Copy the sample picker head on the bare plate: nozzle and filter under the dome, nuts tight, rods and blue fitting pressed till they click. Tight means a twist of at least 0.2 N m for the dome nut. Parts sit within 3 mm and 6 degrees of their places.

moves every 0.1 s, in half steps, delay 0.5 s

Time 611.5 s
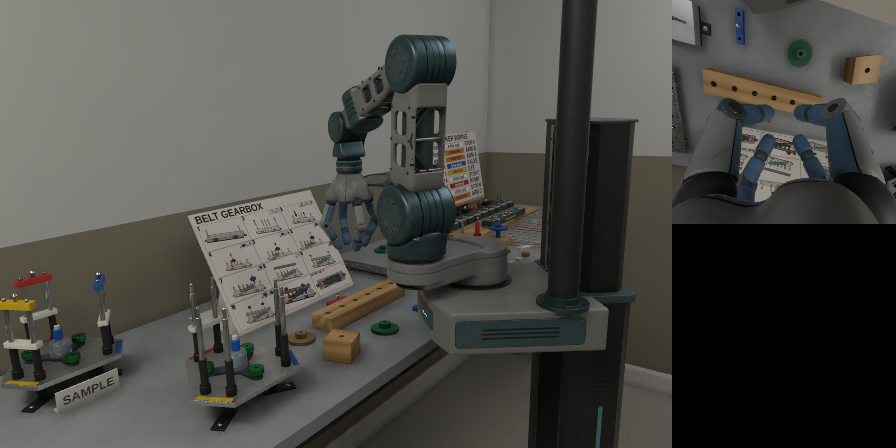C513 R507577548500600500403500475043t500469658i531500658m500531658r469500658e532484487

R579510581502542500500
R579510581502544500500
R580512583502544500500
R577512581500542498500e522516590
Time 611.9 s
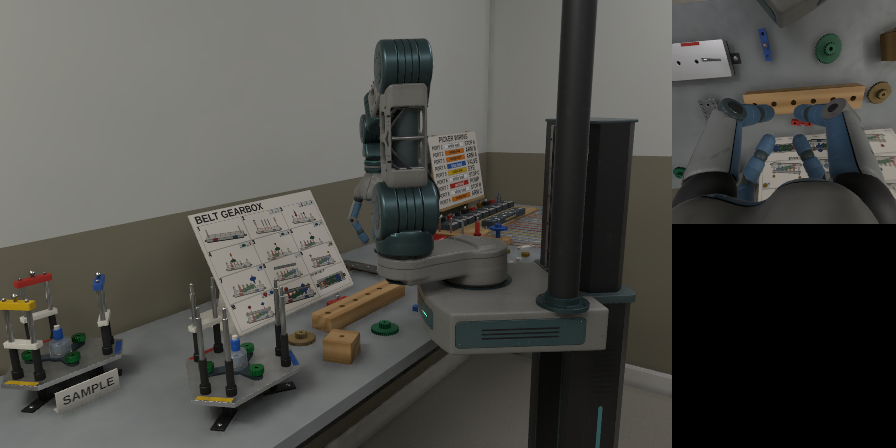C513 R523580566500600499400500507043t500469658i531500658m500531658r469500658e527484501

R577510581500542498500
R577510581502542500500
R578512583502542500500
R580512583502542500500
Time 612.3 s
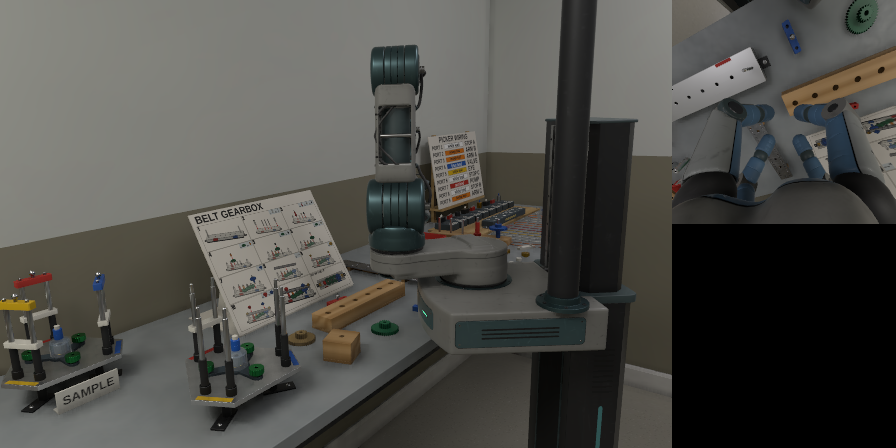C513 R540582583500600500408500538043t500469658i531500658m500531658r469500658e527485520

R579510581502544500500
R577510581502544500500
R577512581502542498500
R579512581502542498500
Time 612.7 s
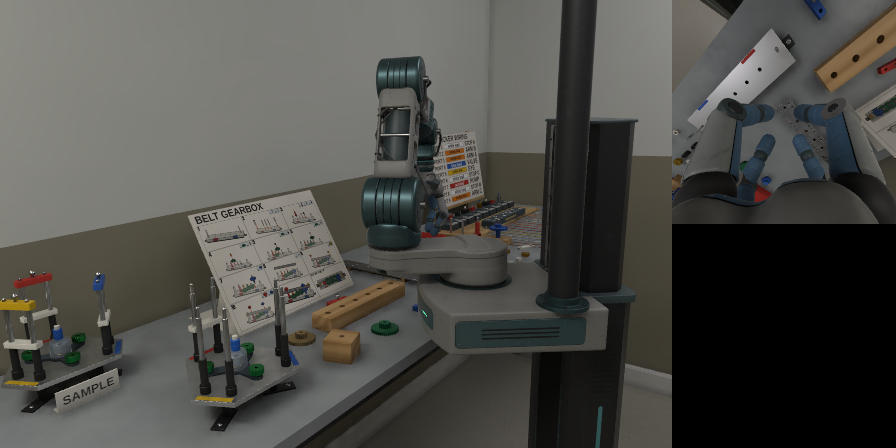C513 R557584601500600499424500565043t500469658i531500658m500531658r469500658e534490539

R579512581502542500500
R578512583502542500500
R577512581502542500500
R577510581502542500500
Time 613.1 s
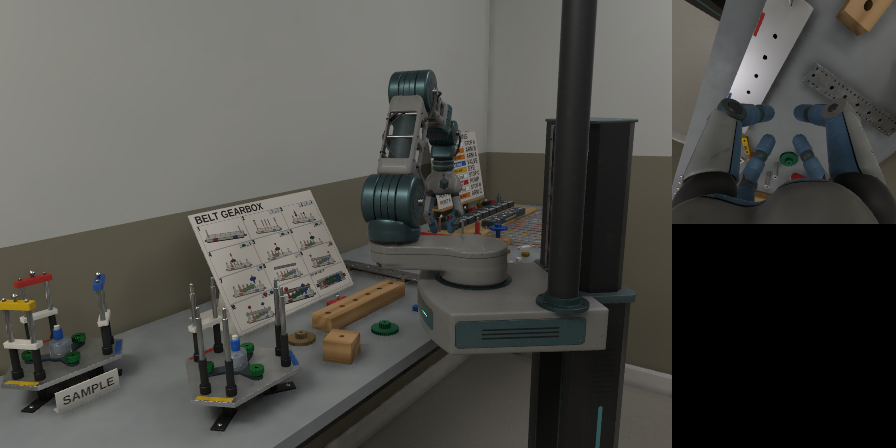C513 R573587618500600499448501585043t500469658i531500658m500531658r469500658e543496558

R578510583502542500500
R578512583502542500500
R577512581504542499500
R575510580504542499500
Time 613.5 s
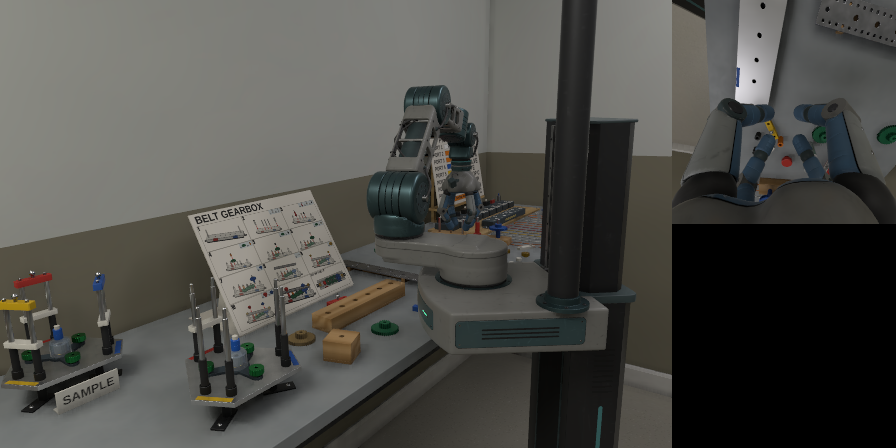C513 R590589636500600499477501597043t500469658i531500658m500531658r469500658e555504576

R570510572502538500500
R553508557502528500500
R534504537502518500500
R513500518
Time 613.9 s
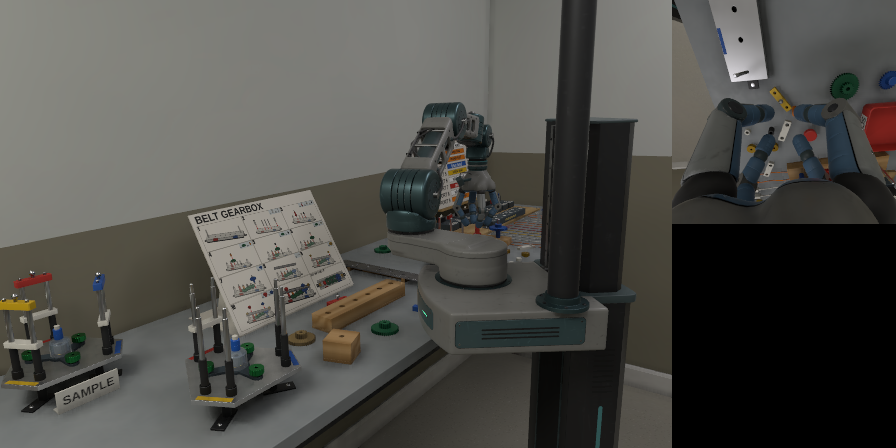C513 R607592653500600499509501600043t500469658i531500658m500531658r469500658e569515593

hold
R498500500502500500500
hold
R500498500
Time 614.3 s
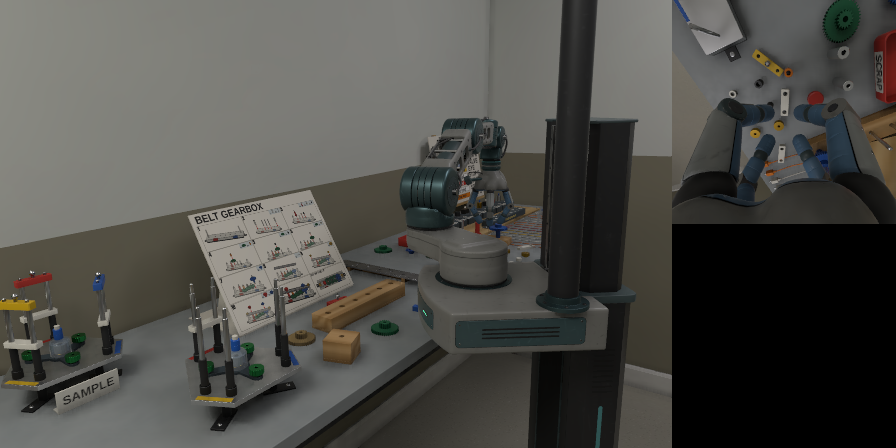C513 R618593665500600499530501595043t500469658i531500658m500531658r469500658e582524604

R502500500t500496500i504500500m500503500r496500500
R500512500
R498530500m500503500r497500500e496518501
R498556500
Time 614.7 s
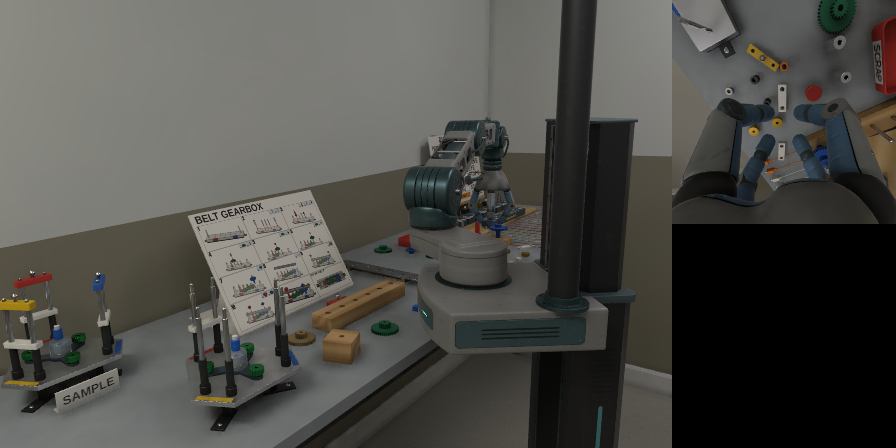C513 R619593666500600500531500595043t500469658i531500658m500531658r469500658e582524604

R498576498
R500582498502500498500
R500578498
R498564500
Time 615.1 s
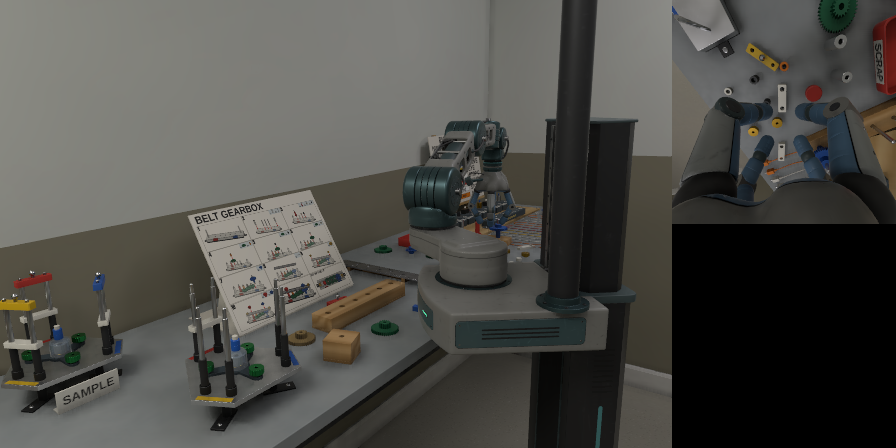C513 R619596666500600500531500595049t500466658i534500658m500534658r466500658e582526604

R500548500
R502530500
R500516500
hold
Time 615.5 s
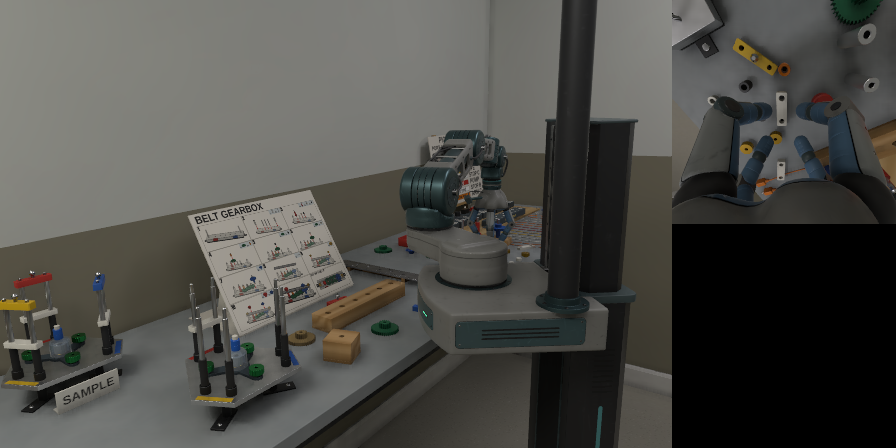C513 R618613666500600500531500595050t500465658i535500658m500534658r465500658e582532605

hold
R500502500t500506500i494500500m500495500r505500500
hold
Rt500506500i494500500m500495500r505500500
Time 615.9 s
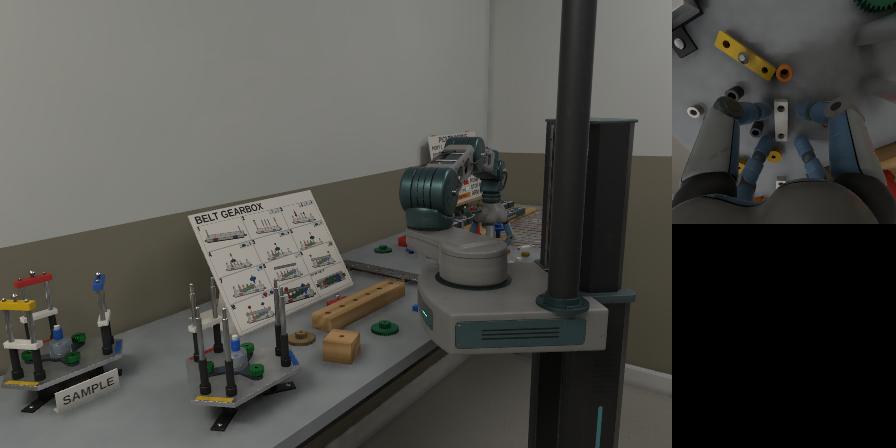C513 R619620666501600500531499595050t500465658i535500658m500534658r465500658e582536606

Rt500506500i494500500m500495500r505500500
Rt500506500i494500500m500495500r505500500
Rt500506500i494500500m500495500r505500500
Rt500506500i494500500m500495500r505500500
R500502500t500501500i499500500m500495500r505500500
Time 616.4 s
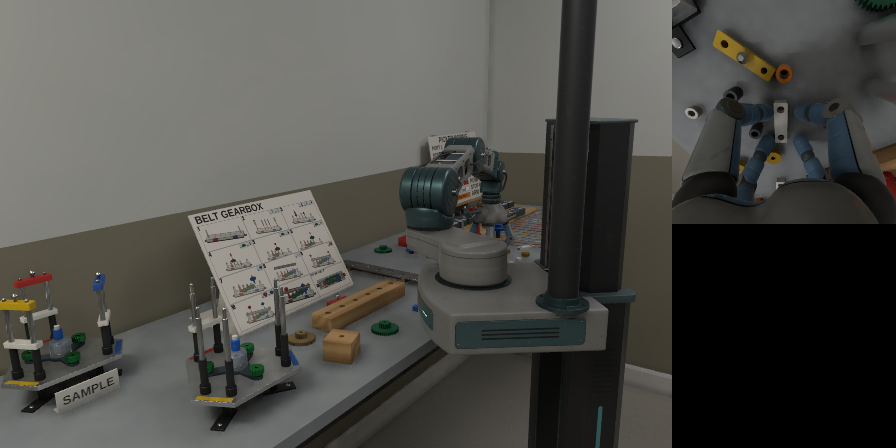C513 R619620666501600500531499595041t500470658i530500658m500531658r469500658e582536606

Rm500497500r505500500
Rt500508497i488500495m500490496r509500496
Rt500520490i471500484m500474485r526500485
Rt500530482i458500471m500460472r539500472
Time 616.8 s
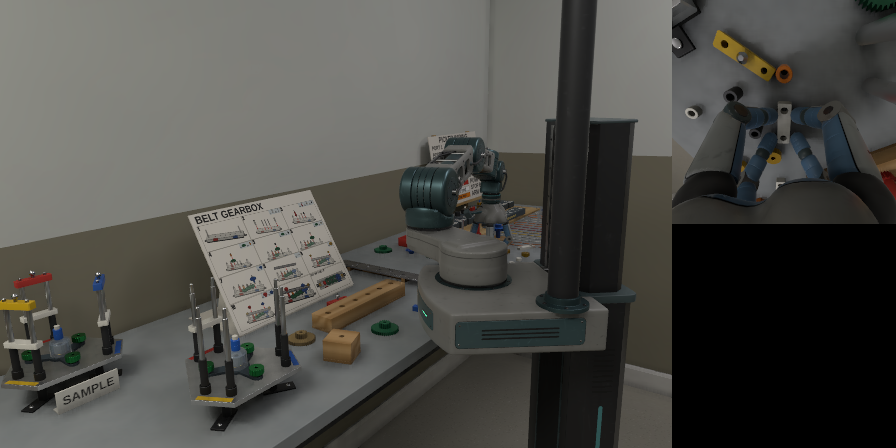C513 R619620666501600500531499595030t500477658i525500658m500525658r475500658e582536606

R500500500t500530480i456500467m500458468r541500469
R500498500t500525484i462500472m500464473r536500473
R500488498t500526483i462500471m500463472r537500472
R500462498i461500470m500462471
R500438500
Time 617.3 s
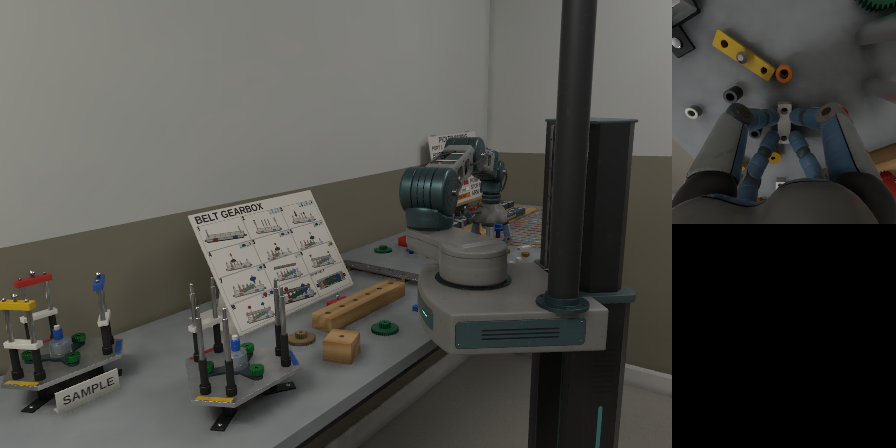C513 R619620666501600501531499595019t500481657i520500657m500519656r481500656e582535606

R500416500e495470493
R497406496500502500500
R482408487498508502500
R464422477498514502500
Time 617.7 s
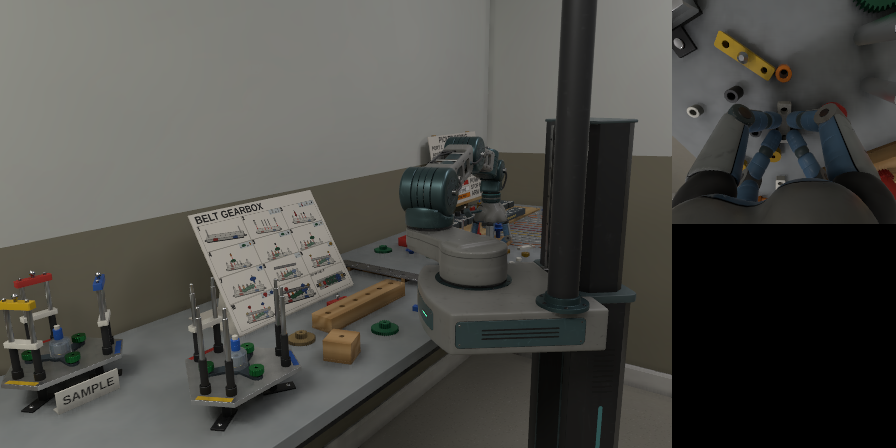C513 R618618666501600500531499595017t500483656i518500656m500518655r482500655e582533605

R440444463500522500500
R421462449500530500500
R410472441498534500500
R410476439498534500500
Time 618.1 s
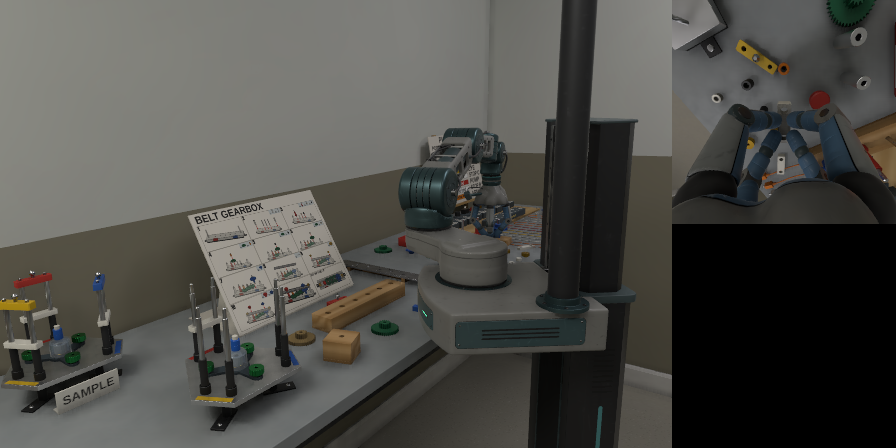C513 R618600665501600501533499595017t500483656i518500656m500518655r482500655e580525603

R407476437498534500500
R407476437498536500500
R410476439498536500500
R410476439498536500500
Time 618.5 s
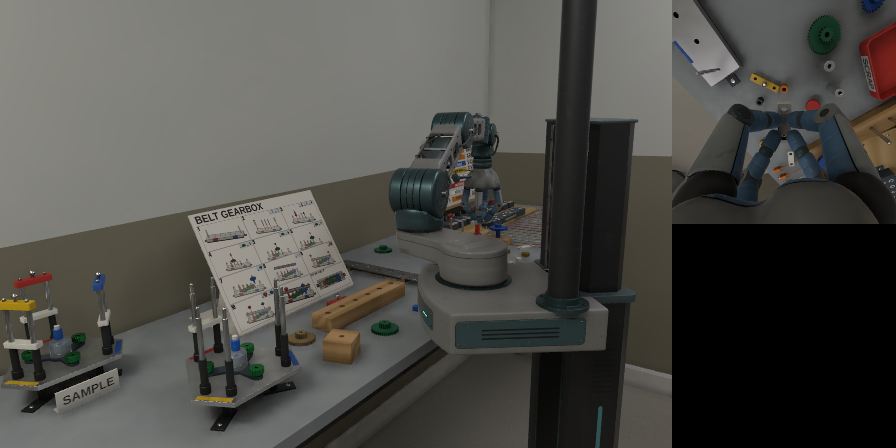C513 R604589656500600501549499587017t500483656i518500656m500518655r482500655e566515592

R408474439498534500500
R408476439498534500500
R408476439498536502500
R408476439500536502500
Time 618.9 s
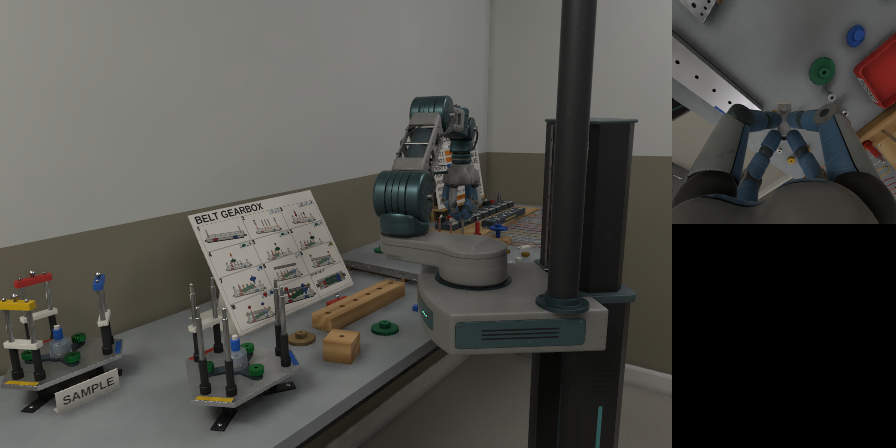C513 R585584643501600501570499572017t500482656i518500656m500518655r482500655e551505577

R410474439500534500500
R410476439498534500500
R408476441498534500500
R410476441498534500500
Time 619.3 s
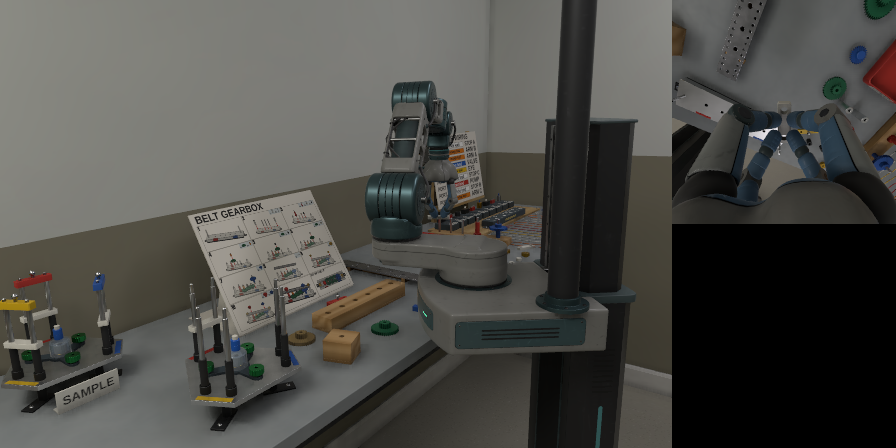C513 R566579630501600501586499551017t500482656i518500656m500518655r482500655e539497562

R408476439498536502500
R408476439498536502500
R410476439500534500500
R410476439500534500500
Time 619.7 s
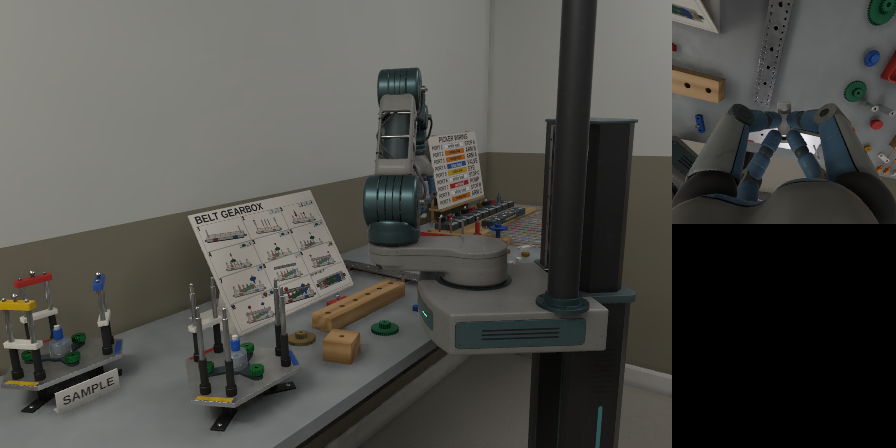C513 R546574617501600501596499528017t500482656i518500656m500518655r482500655e530491546

R412476443498534500500
R419478448498532500500
R439484461500524502500
R460490474500514502500
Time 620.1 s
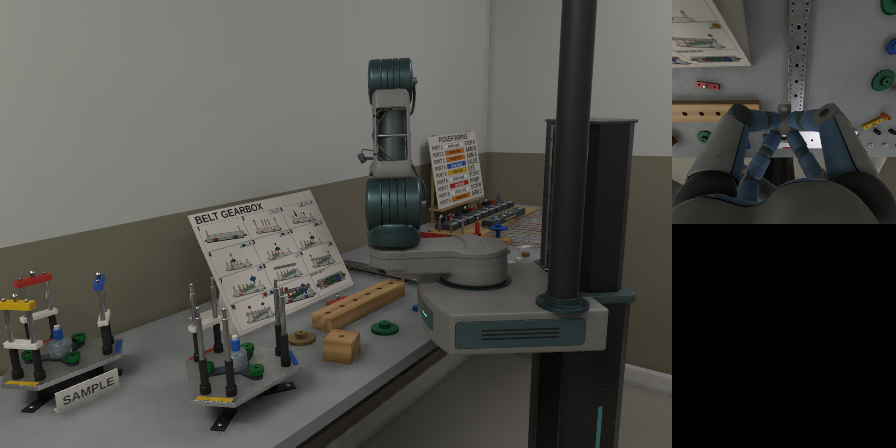C513 R527569604500600501600500502017t500482656i518500656m500518655r482500655e524488531

R482494487498506500500
R493498497498502500500
hold
hold
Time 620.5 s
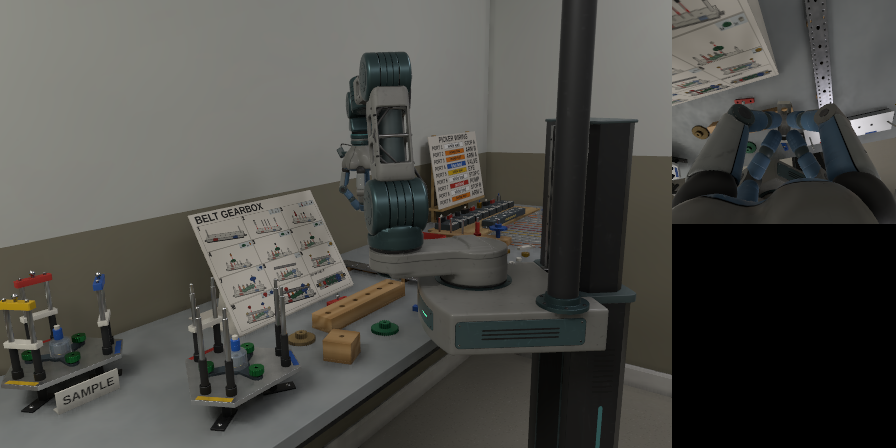C513 R509564592501600501598499478017t500482656i518500656m500518655r482500655e521486521

hold
B497500506
B493500515
B488500527
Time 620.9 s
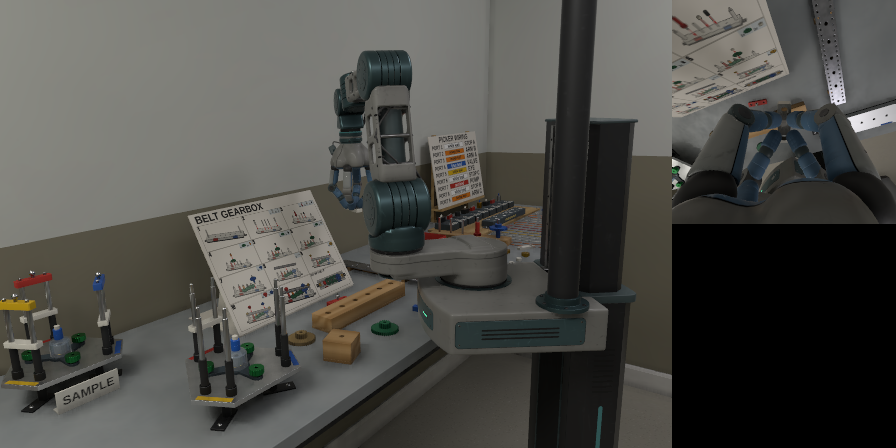C513 R505563590501600500597500474017t500482656i518500656m500518656r482500655e521486520

B483499537
B478499547
B474499554
R500500498 B471498561
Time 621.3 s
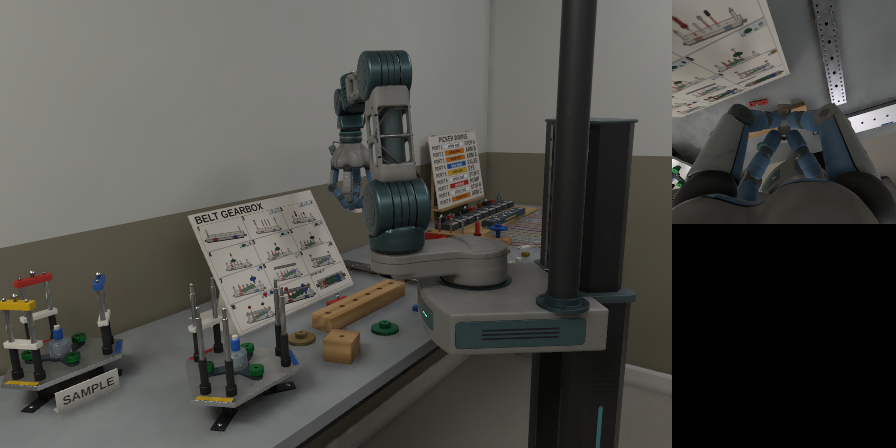C513 R505563589500600500597500475017t500482656i518500656m500518656r482500655e523486519

B468498568
B466498572
B464497575
B463497578
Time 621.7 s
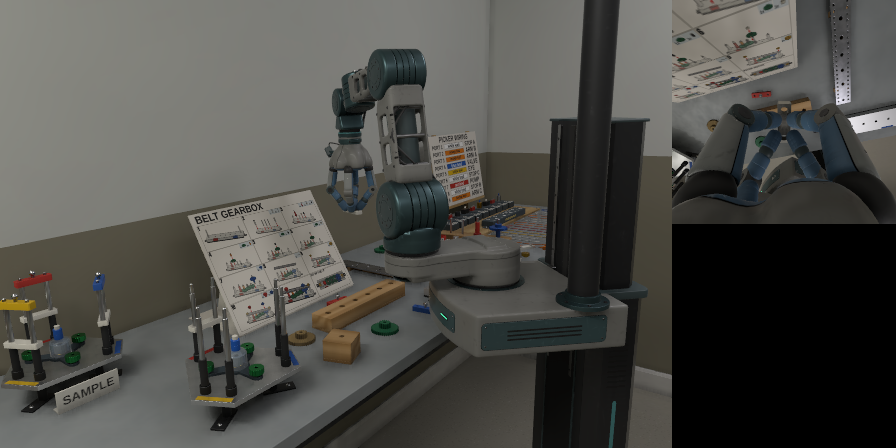C513 R505563580500600500599500487017t500482656i518500656m500518656r482500655e531486512

B463497576
B464497574
B465498572
B467498568
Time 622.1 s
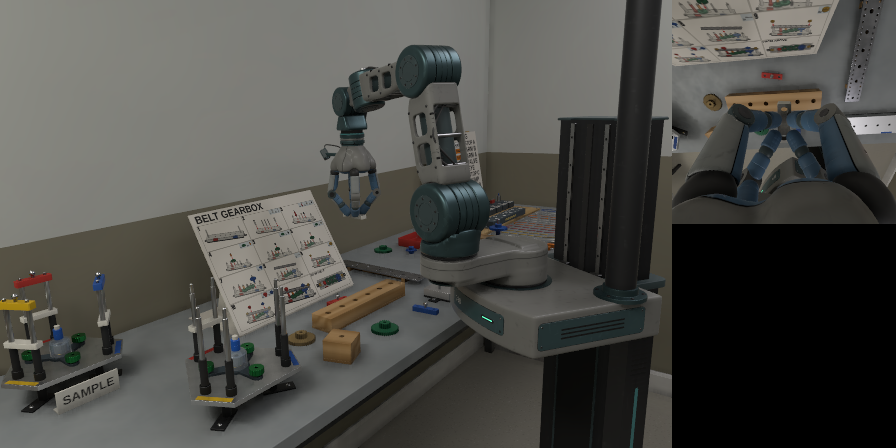C513 R507563563500600500600500508017t500482656i518500656m500518656r482500655e548486502

B469498564
B473498558
B477499548
R498500500 B481499538
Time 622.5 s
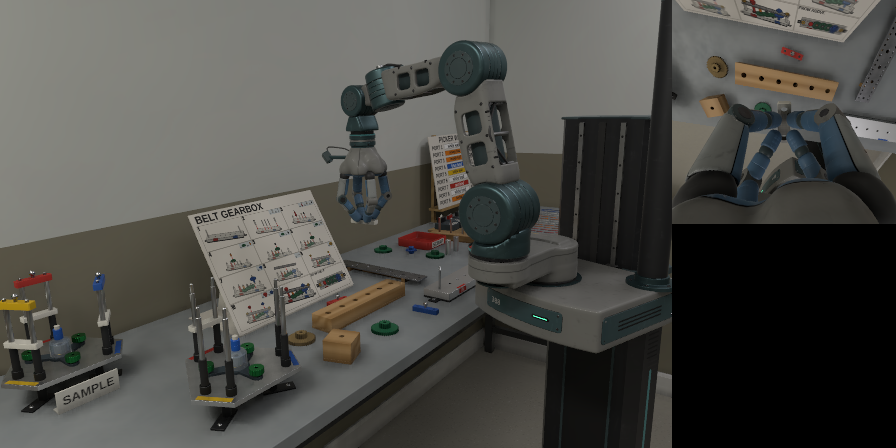C513 R513563546500600500595500532017t500482656i518500656m500518656r482500655e567486497

B486499529
B491499520
R498500500 B496499509
R498500502 B503499502
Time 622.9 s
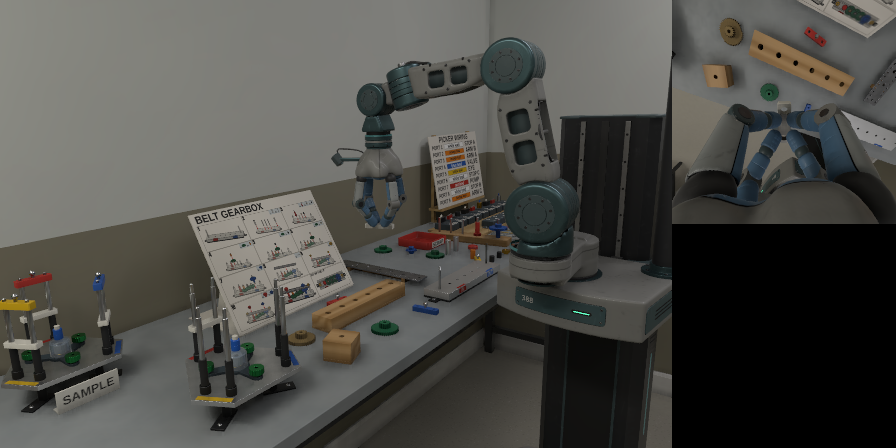C513 R521563534500600500587500549017t500482656i518500656m500518656r482500655e582486496

B511499500
B519499501
B527500503
B535500504
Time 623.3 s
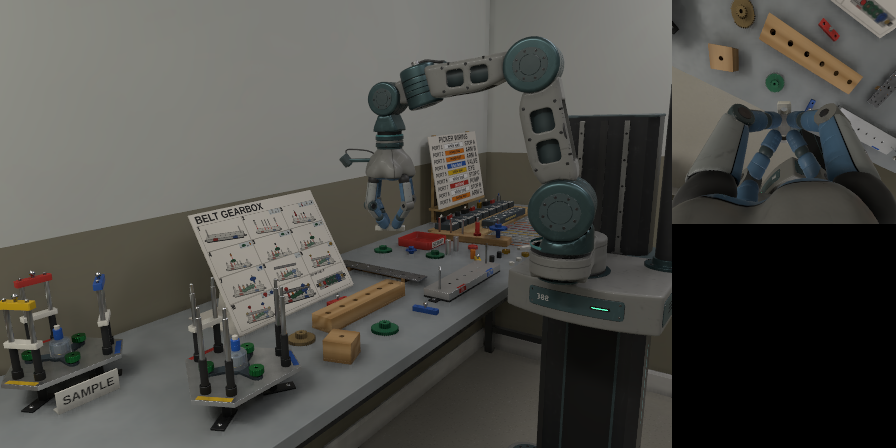C513 R525563530500600500583500556017t500482656i518500656m500518656r482500655e588486496

B542500504
B548500502
B554500502
B559500502
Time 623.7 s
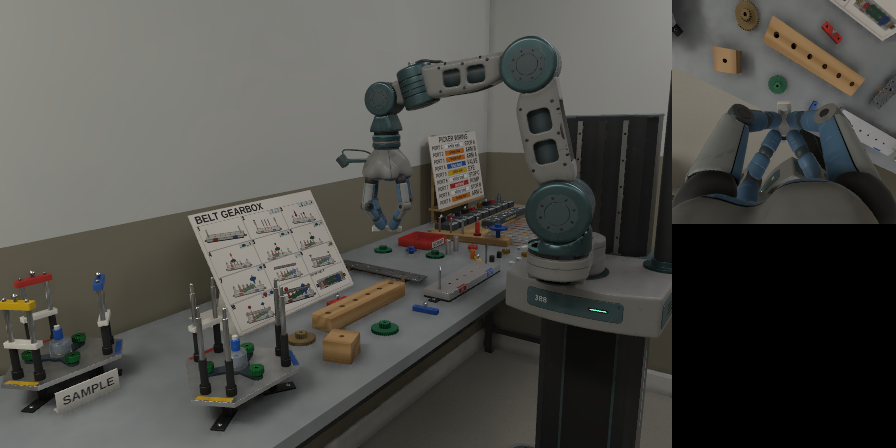C513 R521563526500600500583500555017t500482656i518500656m500518656r482500655e582486491

B563500502
B567500501
B569500501
B569500501
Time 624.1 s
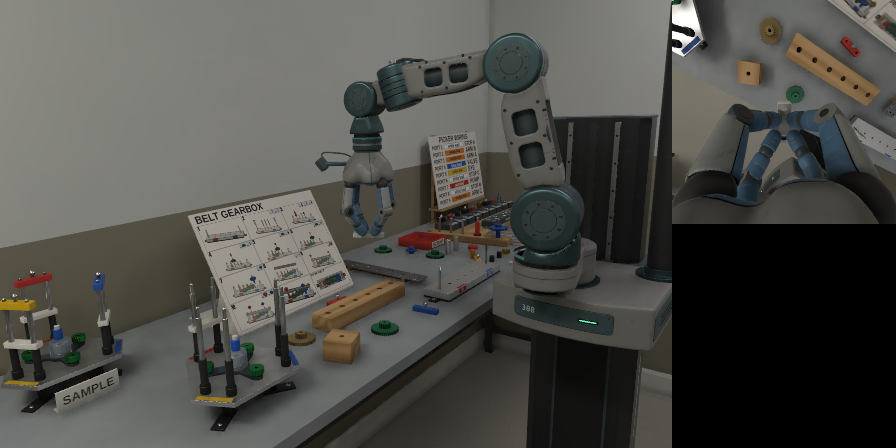C513 R508563511500600500583500556017t500482656i518500656m500518656r482500655e568486475

B568500501
B567500501
B565501500
B562501500
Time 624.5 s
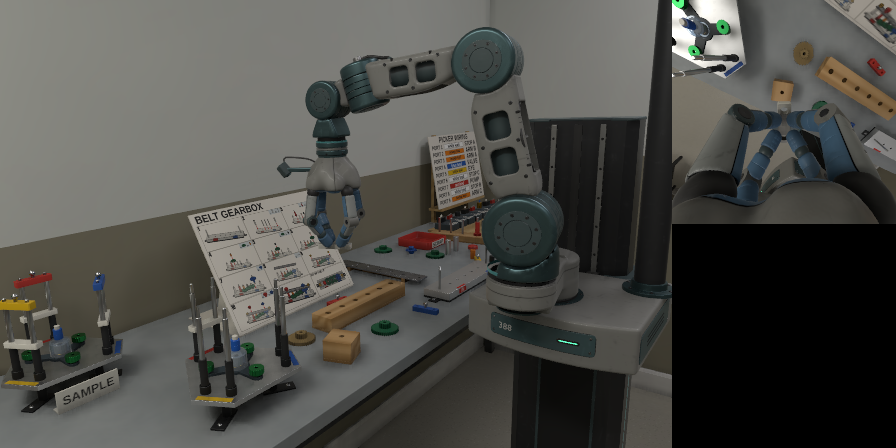C513 R489563490500600500583500556017t500482656i518500656m500518656r482500655e549486453

B557500499
B552500498
B546500500
B539500500
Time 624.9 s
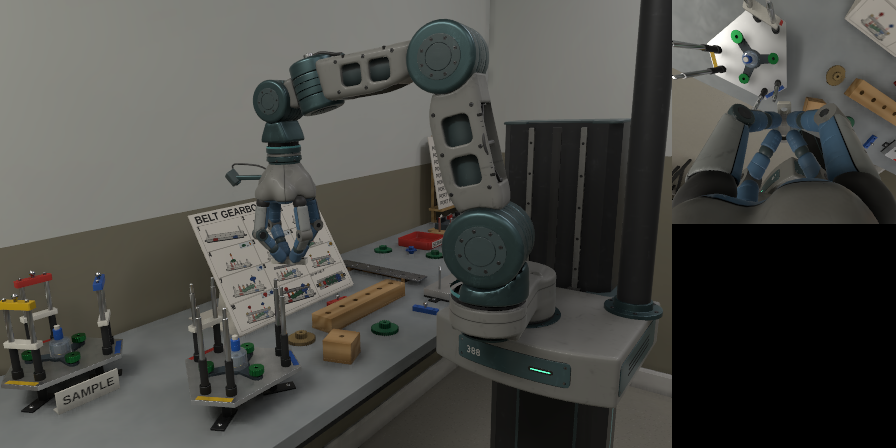C513 R469563467500600500583500556017t500482656i518500656m500518656r482500655e530486430

B531500500
B524500500
B516500500
hold
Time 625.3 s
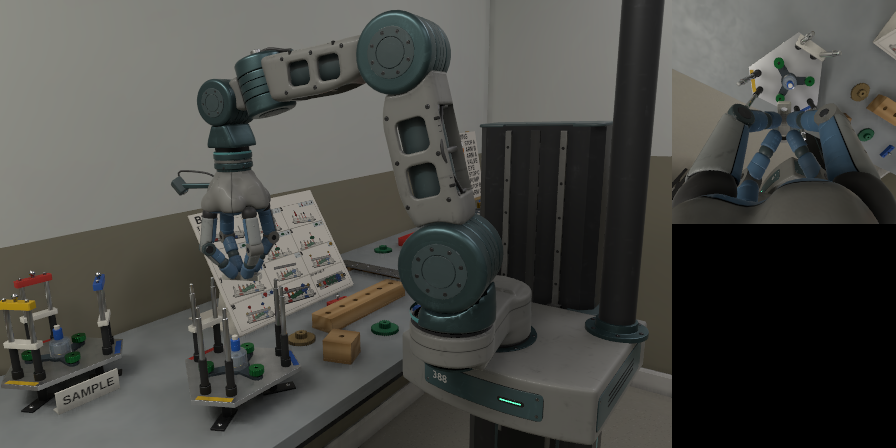C513 R453563449500600500583500555017t500482656i518500656m500518656r482500655e514486413

hold
hold
hold
hold
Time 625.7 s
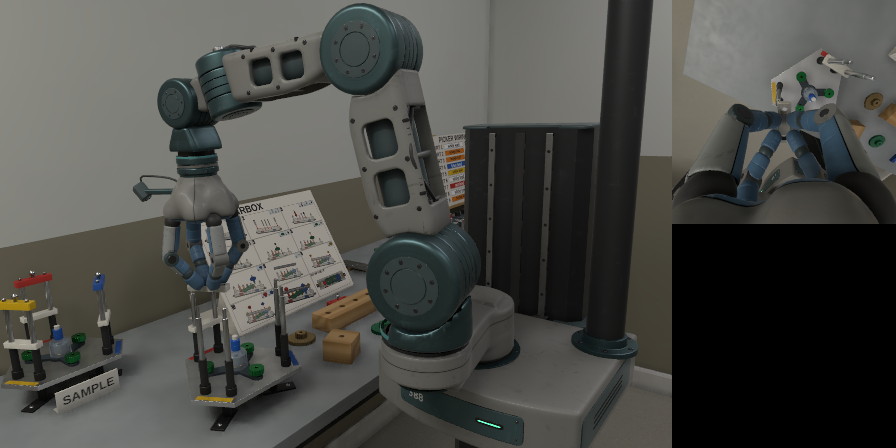C513 R444563439500600500583500556017t500482656i518500656m500518656r482500655e507486404

hold
hold
hold
R504506499500498500500
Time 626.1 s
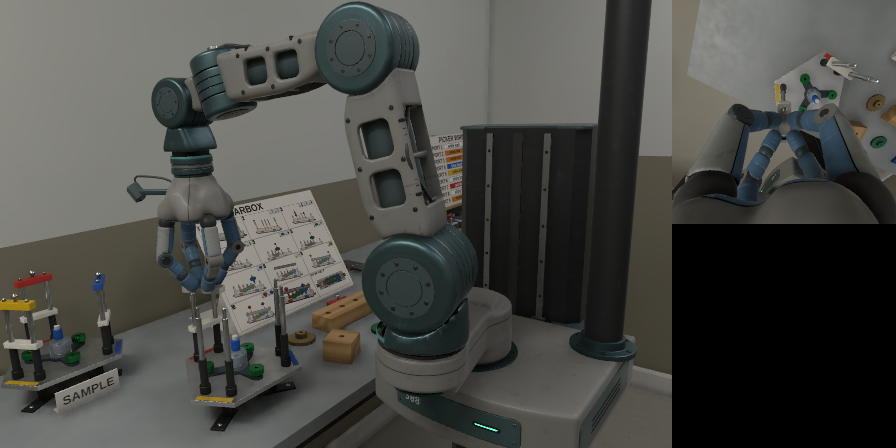C513 R444563438500600500583500556017t500482656i518500656m500518656r482500655e507486404

R510514497
R512524496500496500500
R512530496500496500500
R508530497
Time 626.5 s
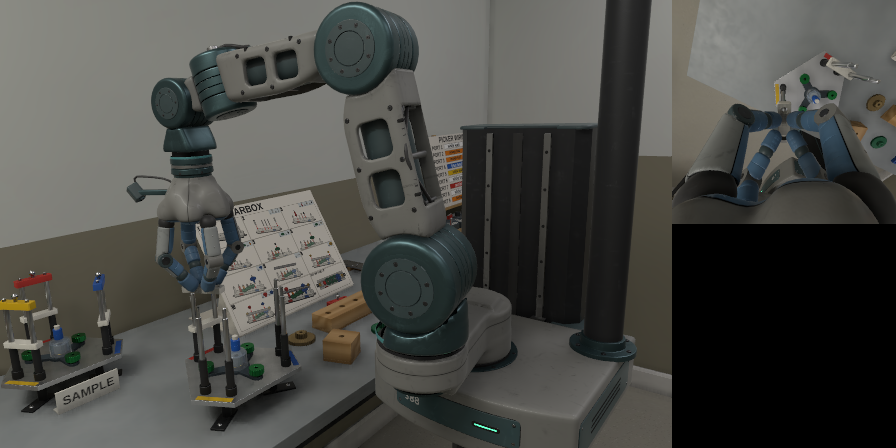C513 R444563438500600500583500556017t500482656i518500656m500518656r482500655e507486404

R502526500
R500524500
R500524500
R500522500
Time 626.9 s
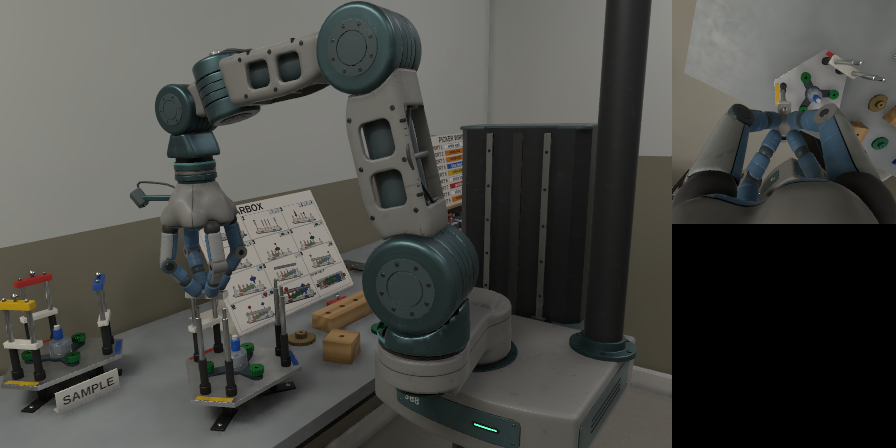C513 R446567438500600500582500557017t500482656i518500656m500518656r482500655e508486404

R500518500
R500514500
R500510500
hold
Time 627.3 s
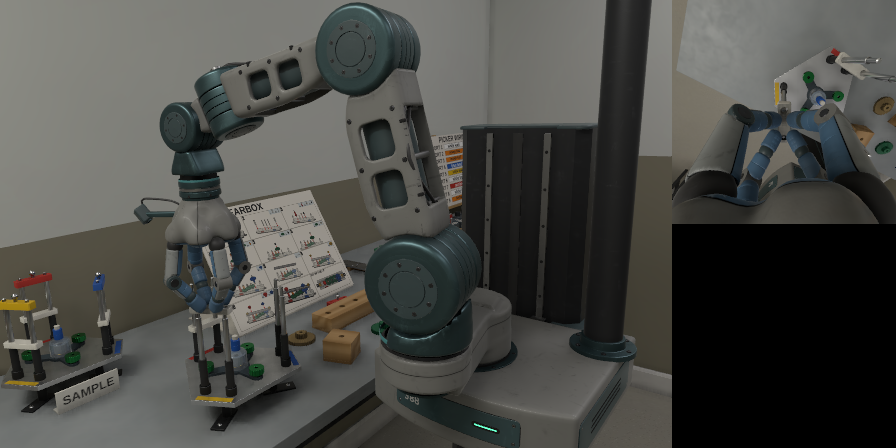C513 R446572438500600500582500558017t500482656i518500656m500518656r482500655e507487405

hold
hold
R500510500
R500522500
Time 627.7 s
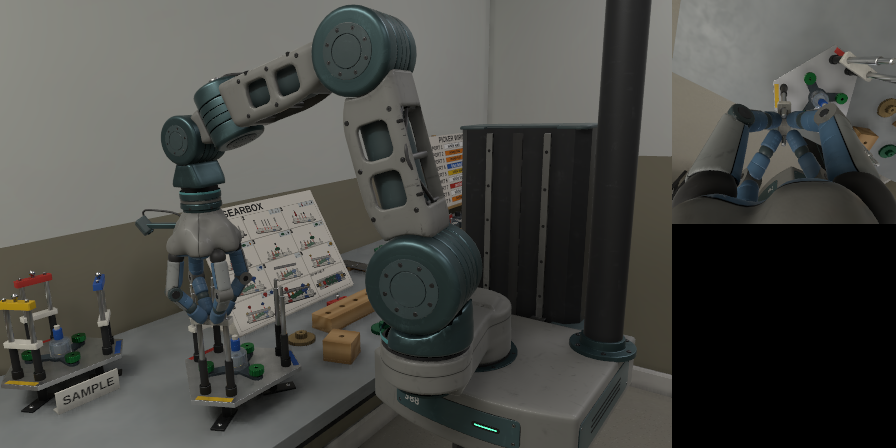C513 R446576438500600500582500558017t500482656i518500656m500518656r482500655e506487405

R500540500
R500552500
R502554500
R500546502
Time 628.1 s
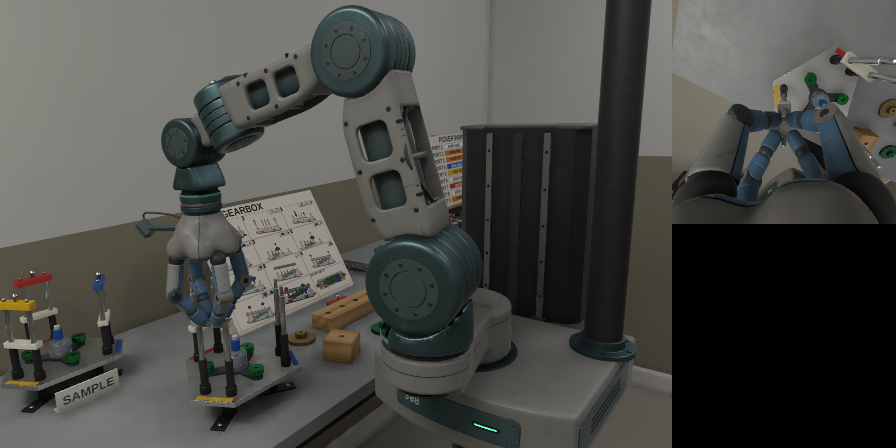C513 R446577438500600500582500558017t500482656i518500656m500518656r482500655e506487405

R500530502
R500516502
hold
hold
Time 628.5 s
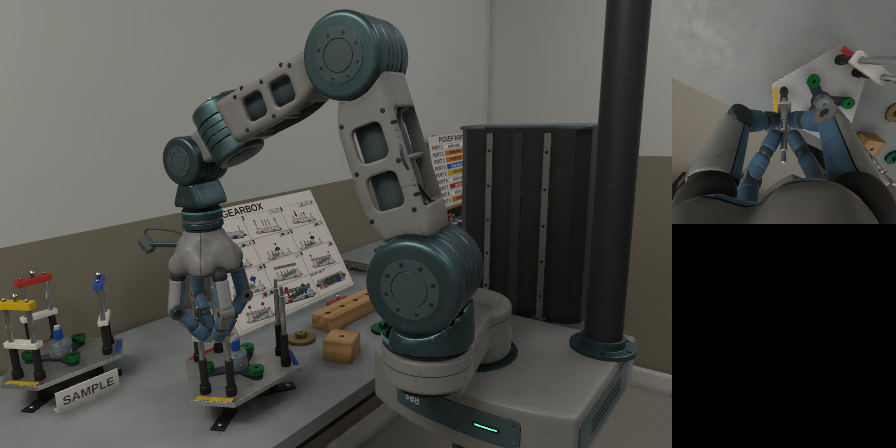C513 R446586438500600500582500558017t500482656i518500656m500518656r482500655e502488407

R500502500i462500471m500463472
R502500500t500518489i471500481m500472482r527500482
Rt500501497i493500495m500494495r506500495
R500498502t500489501i510500501m500510501r490500501
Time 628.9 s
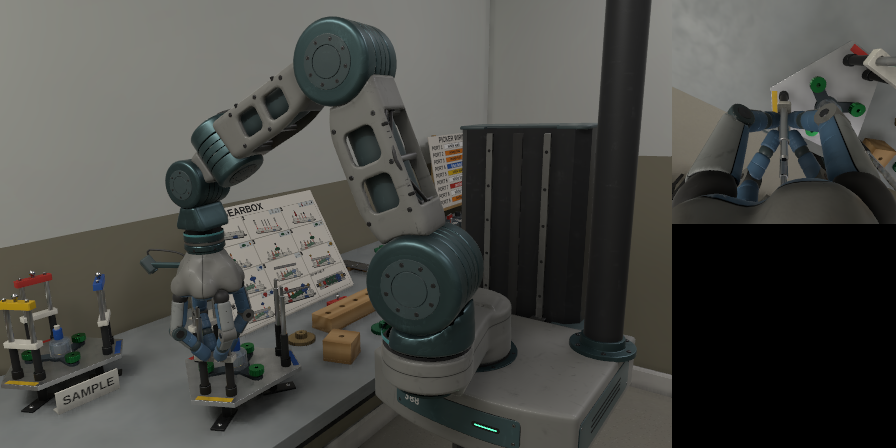C513 R446591438500600500582500558017t500482656i518500656m500518656r482500655e501489408

R500488502t500487502i513500502m500513502r487500502
R500474500t500485503i515500503m500515503r485500503
R500450498t500494502i508500502m500507502r492500502
R500426500t500499501i502500501r498500501
R505410507500498500500t500502500i499500500
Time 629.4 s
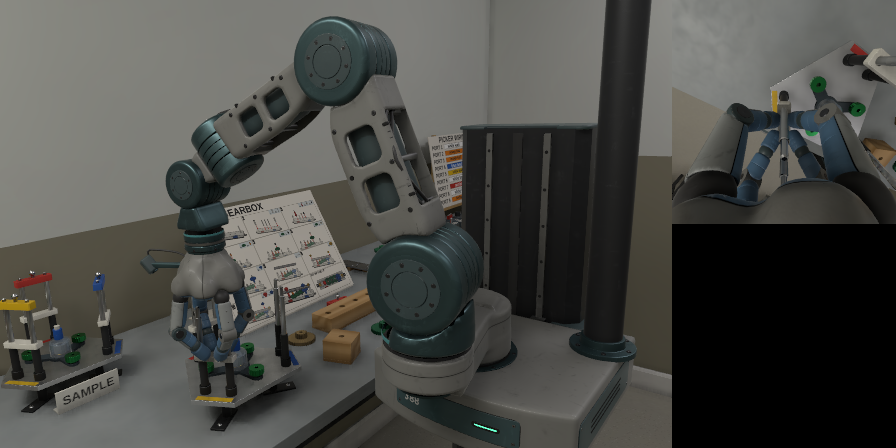C513 R446591438500600500582500558019t500481655i519500655m500519654r481500654e501489408

R513410516500496500500m500499500
R530424538500492498500
R545442558500486498500
R558466574498484498500
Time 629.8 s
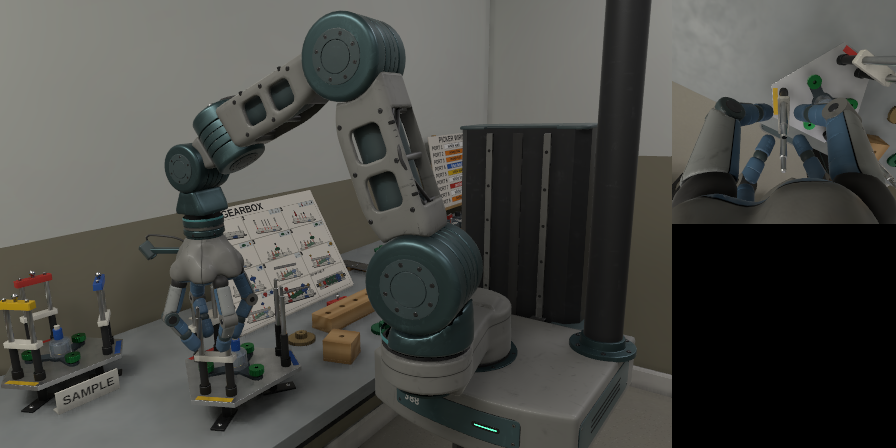C513 R446581438500600500582500558045t500468658i532500658m500531657r468500657e505487406

R567484581498482498500
R569502582500482498500
R571514582502482500500
R574522584502482500500
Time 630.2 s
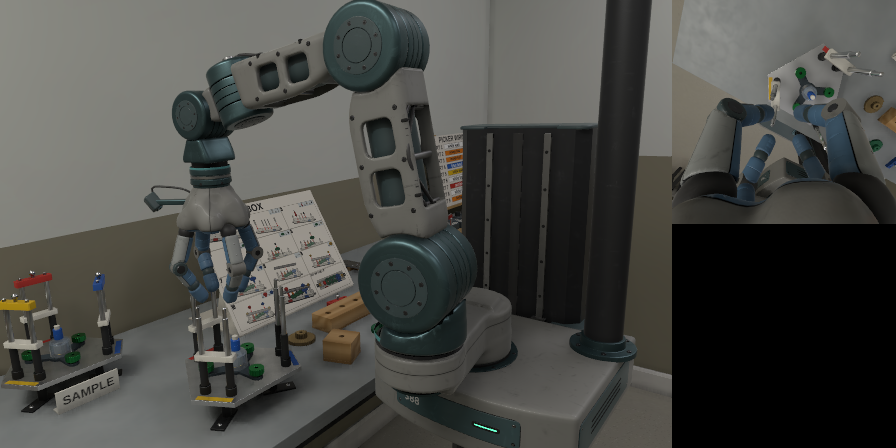C513 R452564445500600501578500563042t500469658i531500658m500531658r469500658e511485404

R574522584500480498500
R571524582500480498500e488506542
R567530579502482500500e491508548
R564542575502482500500e490510554
